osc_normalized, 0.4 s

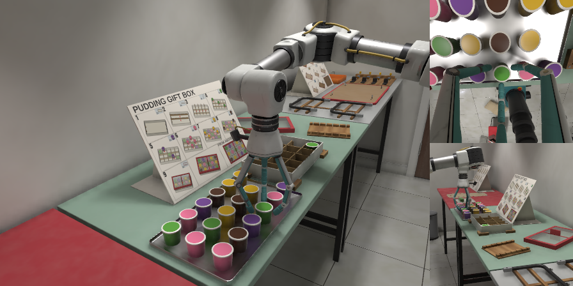R 464 84 46, 0 0 -100, -60 -80 0, 52, tips 0 -32 199, 28 16 199, -28 16 200. Base. Camera 204 710 482, 50 -79 -37, -85 -52 -4

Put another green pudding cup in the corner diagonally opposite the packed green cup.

[0.000, 0.000, 0.000, 0.000, 0.000, 0.000, 0.54, 0.000, 0.049, 0.000, -0.026, -0.019, 0.000, 0.030, -0.018, 0.000, 0.000, 0.000, 0.000]
